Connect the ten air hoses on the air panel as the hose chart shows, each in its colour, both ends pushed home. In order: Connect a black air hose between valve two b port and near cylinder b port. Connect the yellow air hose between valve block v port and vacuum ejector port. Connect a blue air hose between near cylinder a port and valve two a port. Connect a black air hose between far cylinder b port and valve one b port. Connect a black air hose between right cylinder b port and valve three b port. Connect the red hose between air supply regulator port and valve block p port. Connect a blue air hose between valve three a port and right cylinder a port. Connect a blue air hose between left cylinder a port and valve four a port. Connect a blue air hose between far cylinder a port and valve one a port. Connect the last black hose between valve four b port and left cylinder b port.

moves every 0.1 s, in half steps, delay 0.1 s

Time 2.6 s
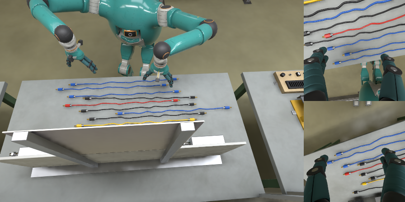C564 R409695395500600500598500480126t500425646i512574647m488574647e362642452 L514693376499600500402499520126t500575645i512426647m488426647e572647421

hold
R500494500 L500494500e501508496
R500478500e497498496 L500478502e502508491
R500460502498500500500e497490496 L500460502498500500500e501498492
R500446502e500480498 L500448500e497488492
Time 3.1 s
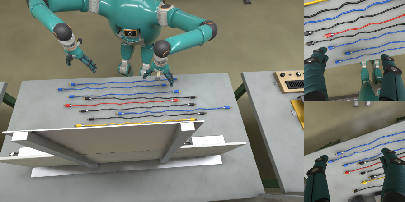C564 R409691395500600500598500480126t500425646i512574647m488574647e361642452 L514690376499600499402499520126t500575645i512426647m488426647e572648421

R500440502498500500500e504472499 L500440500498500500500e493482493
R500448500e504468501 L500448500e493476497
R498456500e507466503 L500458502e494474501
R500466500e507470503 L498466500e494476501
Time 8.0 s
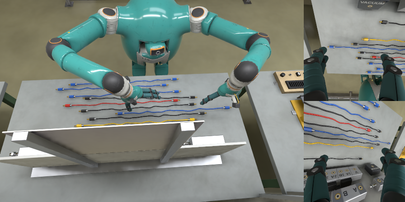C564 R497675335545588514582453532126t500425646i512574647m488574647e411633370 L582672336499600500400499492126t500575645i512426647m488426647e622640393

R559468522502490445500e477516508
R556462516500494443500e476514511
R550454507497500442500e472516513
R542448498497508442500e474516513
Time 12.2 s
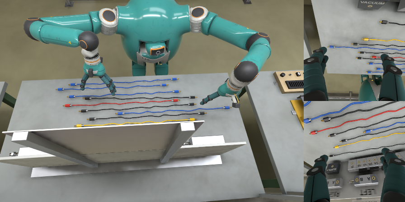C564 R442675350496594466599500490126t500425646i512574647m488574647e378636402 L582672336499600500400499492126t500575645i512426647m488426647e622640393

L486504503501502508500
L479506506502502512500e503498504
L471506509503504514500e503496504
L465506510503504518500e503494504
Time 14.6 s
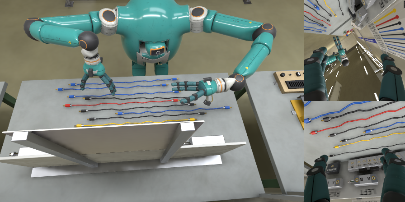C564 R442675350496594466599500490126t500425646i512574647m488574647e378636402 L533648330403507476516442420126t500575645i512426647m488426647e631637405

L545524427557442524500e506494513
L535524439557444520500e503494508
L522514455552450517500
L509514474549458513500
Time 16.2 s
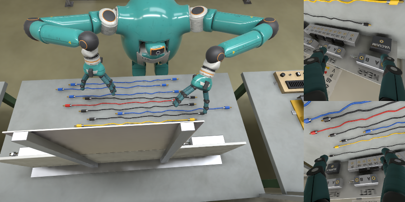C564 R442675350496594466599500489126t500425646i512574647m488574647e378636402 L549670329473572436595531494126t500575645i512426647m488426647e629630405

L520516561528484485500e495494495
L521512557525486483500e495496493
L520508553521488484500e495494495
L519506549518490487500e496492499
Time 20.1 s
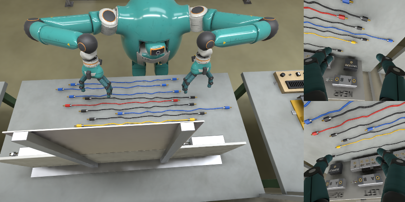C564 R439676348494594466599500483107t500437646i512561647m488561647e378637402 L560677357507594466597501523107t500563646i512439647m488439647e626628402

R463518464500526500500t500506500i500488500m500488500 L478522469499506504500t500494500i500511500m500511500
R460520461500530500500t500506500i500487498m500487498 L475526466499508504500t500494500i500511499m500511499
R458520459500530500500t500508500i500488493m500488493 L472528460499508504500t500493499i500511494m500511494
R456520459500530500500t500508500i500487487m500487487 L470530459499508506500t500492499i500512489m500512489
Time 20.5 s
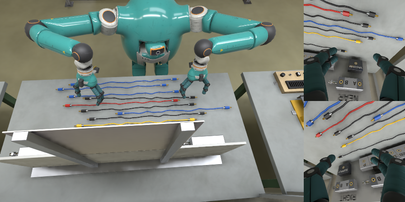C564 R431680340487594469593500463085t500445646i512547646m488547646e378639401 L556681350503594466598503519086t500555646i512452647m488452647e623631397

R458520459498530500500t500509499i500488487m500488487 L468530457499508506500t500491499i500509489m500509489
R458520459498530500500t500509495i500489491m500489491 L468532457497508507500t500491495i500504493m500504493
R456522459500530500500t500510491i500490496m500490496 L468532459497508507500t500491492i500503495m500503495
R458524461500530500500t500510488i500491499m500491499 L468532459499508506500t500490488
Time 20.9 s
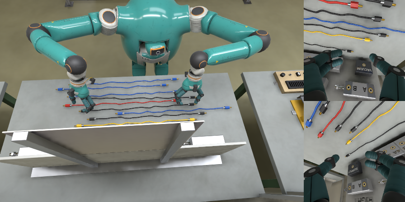C564 R422685331481594472582500443057t500456644i512530632m488530632e379641398 L549688341497594465599508513062t500544644i512465635m488465635e619636391

R460526461498530500500t500511489i500495500m500495500 L468530459499508504500t500496493i500501498m500501498
R460528461498530500500t500509493i500497500m500497500 L468532459499508504500t500497495
R459530463500530500500t500507497 L468532457497508507500t500498499
R461532463500530500500t500506499 L468532457497508507500t500498502i500503499m500503499
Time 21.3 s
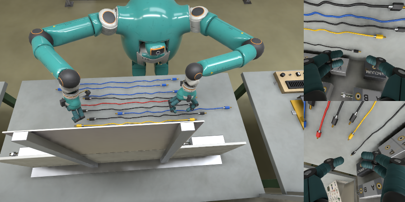C564 R413691323475594477567500426036t500469631i512522631m488522631e381645394 L542695332492594466599511507051t500536633i512467632m488467632e613641385

R463536464500530500500t500505500 L470530457499508506500t500501501i500499500m500499500
R465538464500530500500t500505499i500499499m500499499 L470528457499508506500t500500497i500499500m500499500
R465538464498530500500t500505499i500497499m500497499e518514476 L471530454497508507500
R463540466498530500500t500500499i500499500m500499500 L473530454497508505500t500499498
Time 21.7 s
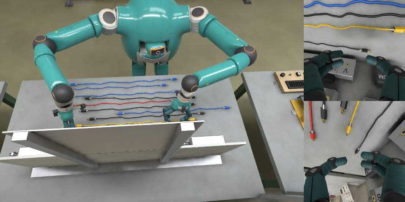C564 R404698315470594484548501412028t500476630i512522631m488522631e384650389 L535701322485593466599516500050t500535633i512467632m488467632e607647380

R463540466498530500500t500500501i500501500m500501500 L476526456499508504500
R466542468500530500500t500499501 L476524460499508504500
R468538469500528500500 L479518465499506504500
R470534471500524500500 L484516470499504504500
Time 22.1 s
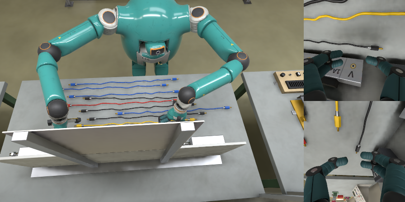C564 R396707308467594491527500404027t500477630i512521630m488521630e389654383 L529707312480592466598519494050t500534631i512467632m488467632e601652376

R475528476498520500500 L487514476499504504500
R482522481498516500500 L490510481498504502500
R488516488498512500500 L494506487
R493508493500506500500 L496502491
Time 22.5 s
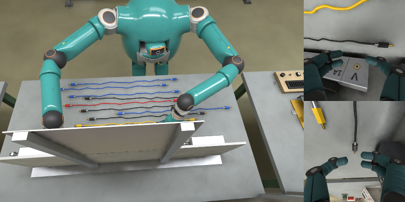C564 R391714302467594496511500401027t500477630i512522630m488522630e395658378 L526710307477591466597522491050t500534631i512467632m488467632e597655374

R497504496
hold
hold
L500502500
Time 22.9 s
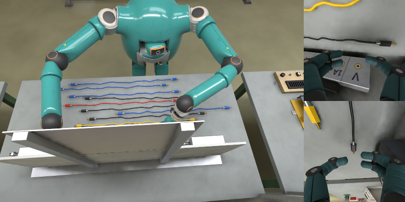C564 R390715302467594497508500400027t500477630i512522630m488522630e396658377 L526711306476591466597522491050t500534631i512467632m488467632e596655373

hold
Ri500500501m500500501
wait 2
L499506496
L501516494
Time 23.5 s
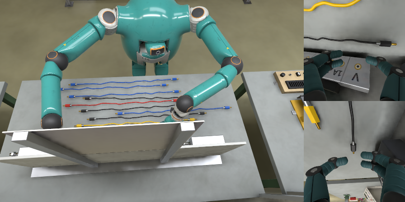C564 R390715302467594497508500400027t500477630i512521631m488522631e396658377 L526711306476591466597522491050t500534631i512467632m488467632e596655373

L502534487
L501546484
L501550486
Ri500500499m500500499 L501546492e496518499
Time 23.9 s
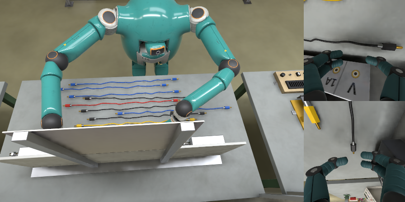C564 R390715302467594497508500400027t500477630i512521631m488522631e396658377 L526719303477591466597522491050t500534631i512467632m488467632e594659373

L501536506
L499522516
L500510520
Ri500501500 L500504520
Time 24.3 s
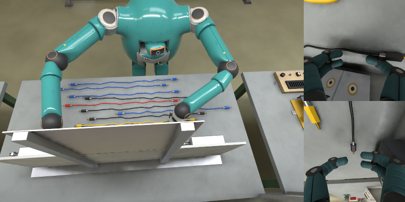C564 R390715302467594497508500400027t500477630i512521630m488521630e396659377 L526726304477591466597521491050t500534631i512467632m488467632e594662373

L498500513
hold
hold
L500494500500498502500t500496499i500504499m500504499
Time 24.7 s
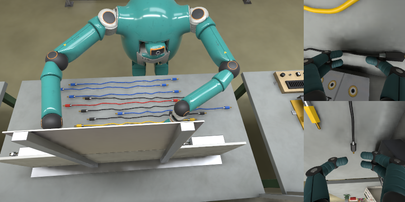C564 R390715302467594497508500400027t500477630i512521630m488521630e396659377 L526726307477591466597521491050t500534631i512467632m488467632e596663373

L500486500500492502500t500489499i500512499m500512499
L502476500500486500500t500495499i500505499m500505499
Rm500501501 L504472499500480498500t500501499i500503499m500503499
Ri500501501 L507472505502472500500t500496499i500504499m500504499
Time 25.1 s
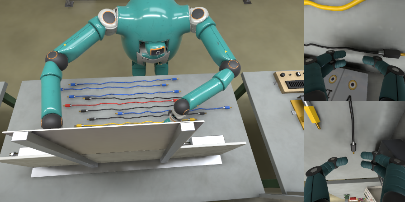C564 R390715302467594497508500400027t500477630i512521630m488521630e396659377 L526722307479591464598522498035t500527630i512474631m488474631e596661373

L510476508502466500500t500491497i500507498m500507498
L510480510502464500500t500497500i500503500m500503500
L512486512502462498500t500497499i500504499m500504499
L512488512502462498500t500491496i500509497m500509497e493482497
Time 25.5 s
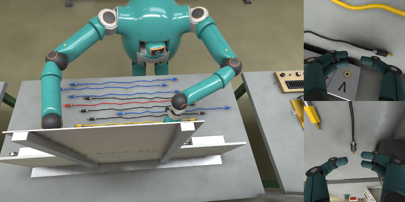C564 R390715302467594497508500400028t500477630i512522631m488522631e396659377 L528717308489591461595522523027t500522629i512479630m488479630e596658373

L512486510502462500500t500501500i500501500m500501500
L512488510502462500500t500503502i500497502m500497502
Ri500500499m500500499 L512492508502464500500
L513492504500464500500
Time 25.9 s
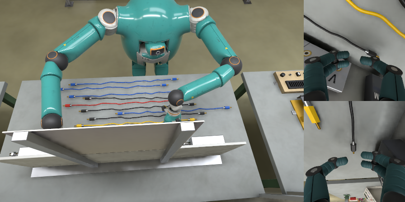C564 R390715302467594497508500400028t500477630i512522631m488522631e396659377 L531714311501592460584521549024t500522629i512480630m488480630e594655373

L513494502500462498500
L513496502502462498500
L513498502502462500500
L514498499502462500500
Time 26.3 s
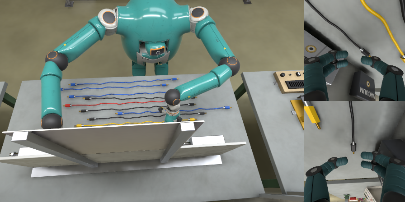C564 R390715302467594497508500400027t500477630i512521630m488521630e396659377 L534713312512592463567520571027t500523629i512479631m488479631e591654371

L514498497502464500500
L512500498502464500500e479494494
Ri500501501 L512500498502462498500
L511500496500462498500
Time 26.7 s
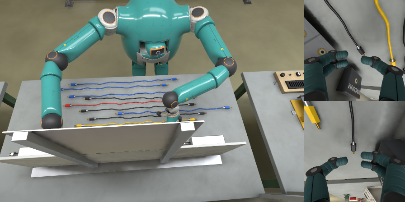C564 R390715302467594497508500400027t500477630i512521630m488521630e396659377 L538713311522592469544519588027t500523629i512479631m488479631e587654370

Rm500500501 L513504495502464500500
L513502495502464500500
L513502495502464500500
L511502494500470500500
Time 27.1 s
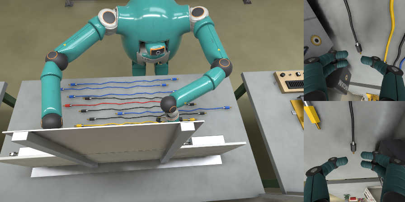C564 R390715302467594497508500400027t500477630i512522631m488522631e396659377 L541713311530592477518518597027t500523629i512479631m488479631e583654369

L509502494500476498500
L506502497500484498500
L502502500500490500500
L502500500
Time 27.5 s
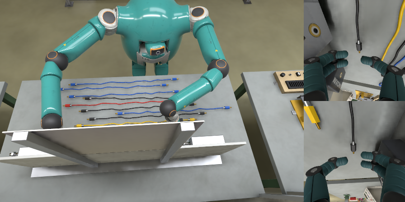C564 R390715302467594497508500400027t500477630i512522631m488522631e396659377 L542713310534592482503518598027t500523629i512479631m488479631e579655368

Ri500500499
hold
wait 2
R500506500496502501500
R500514500492502501500
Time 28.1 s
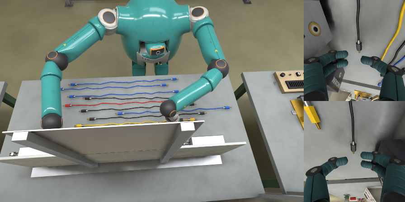C564 R390715302467594497508500400027t500477630i512521630m488522631e396659377 L542713310534592483501518598027t500523629i512479631m488479631e579655368

R498526500486504501500
R500536500481504497500
R500546502481504497500
R500550502486504499500
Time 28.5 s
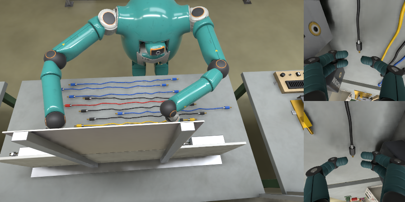C564 R390720301466594488506490401027t500477630i512522630m488522631e391661381 L542713310534592483501518598027t500523629i512479631m488479631e579655368

R500540500492502499500
R500526500
hold
R500506500
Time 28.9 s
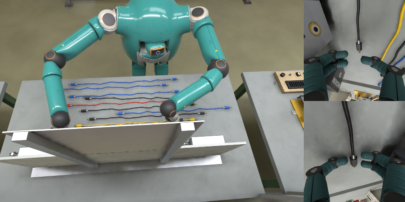C564 R390729301467593482504483402027t500477629i512522630m488522631e389665383 L542713310534592483501518598027t500523629i512479631m488479631e579655368

hold
hold
Rt500504501i500496501m500494500
hold
Ri500495500m500494499
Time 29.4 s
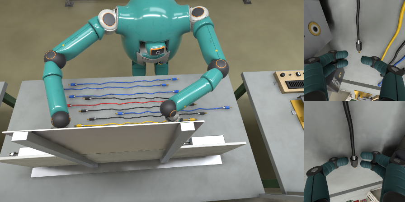C564 R390729302467593483504483402022t500480629i512520631m488519631e389665383 L543713310534592483501518598027t500523629i512479631m488479631e579655368

Rt500502501i500495500m500494500
Rt500502501i500495500m500495500
Rt500502501i500495500m500495500
Rt500498501i500495500m500499500
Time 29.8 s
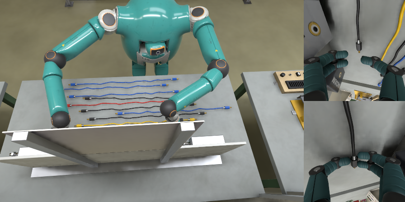C564 R390729302467593482504483402013t500483629i512514631m488513631e389665383 L542713310534592483501518598027t500523629i512479631m488479631e579655368

Ri500495500m500500499
Ri500495500
R500502500500500500500i500498500
R500504502t500507497i500495497m500493497
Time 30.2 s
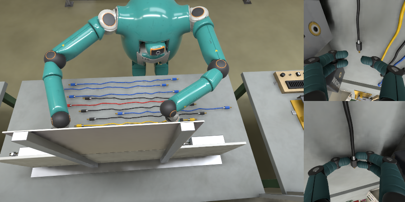C564 R390729301467593482504483402012t500482629i512510631m488513631e389665383 L543713310534592483501518598027t500523629i512479631m488479631e579655368

Rt500515492i500491494m500488494
Rt500519488i500485490m500483490
Rt500518489
hold
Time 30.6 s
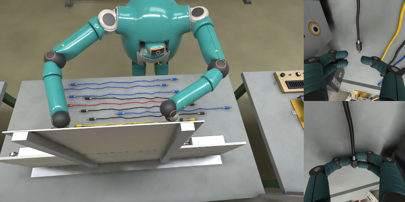C564 R390729301467593482504482402009t500485628i512509630m488513631e389665383 L542713310534592483501518598027t500523629i512479631m488479631e579655368

Rt500518489m500482490
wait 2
R498494500 L494500499502498500500
R494482501e498484500 L488500500506496499500
R486462499t500517489i500486491m500482490 L474498503512494500500
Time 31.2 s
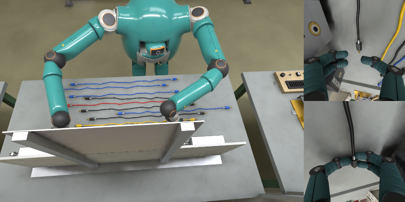C564 R390728302467593482504483402008t500485628i512509630m488513631e389665384 L542713310534592483501517598027t500523629i512479631m488479631e578655368

R477452498t500514492i500488493m500485492 L462498503514494501500
R459468499 L456500504516492501500
R444486496i500488493 L458500504516492499500
R453498497 L470500504512494500500
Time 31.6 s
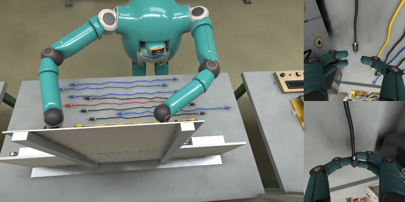C564 R384720301467593482504483402008t500485629i512509631m488513632e388660385 L535713311534594495496507600027t500523629i512479631m488479631e567656367

R471500497 L482500503508496501500
hold
R498500500
hold
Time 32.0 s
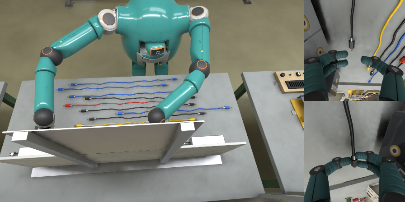C564 R377720301467593482504483402008t500485629i512509631m488513632e387660385 L530713312534594502492500600027t500523629i512479631m488479631e558656367

L500500500
hold
hold
L500506498496500499500
L497514496492500499500
